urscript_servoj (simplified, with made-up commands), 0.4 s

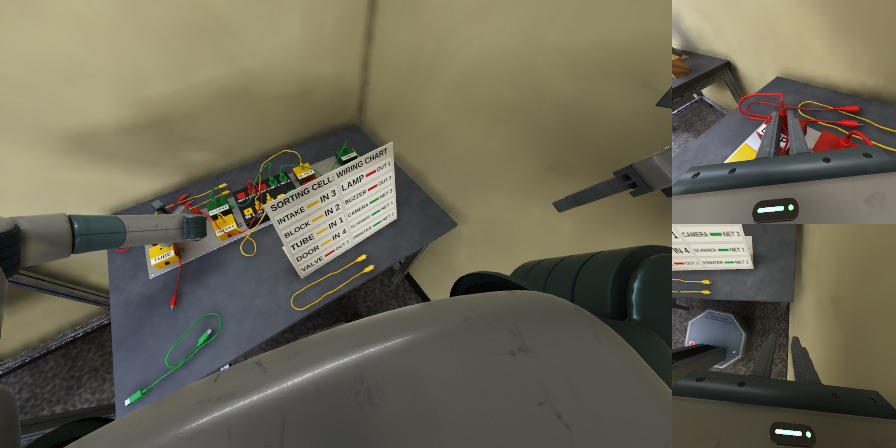R joints 106 127 -82 135 -83 97 4, 227 -583 1146, 25 2 -97, 8 -100 0, 28. L joints 77 34 -128 88 -158 88 140, 699 436 865, 56 70 -45, 78 -62 0, 13. Torso joints 816. Base. Head -19 58. Camera 116 -24 1526, 49 -17 -85, -33 -95 0
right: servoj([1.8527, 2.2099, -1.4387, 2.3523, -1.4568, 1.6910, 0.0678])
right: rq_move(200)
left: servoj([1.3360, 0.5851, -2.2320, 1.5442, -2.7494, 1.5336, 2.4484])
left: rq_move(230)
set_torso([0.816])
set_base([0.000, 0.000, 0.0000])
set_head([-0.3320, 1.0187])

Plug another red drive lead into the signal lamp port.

right: servoj([1.8527, 2.2101, -1.4366, 2.3517, -1.4554, 1.6925, 0.0670])
left: servoj([1.3446, 0.5966, -2.2283, 1.5634, -2.7434, 1.5242, 2.4421])
left: rq_move(255)
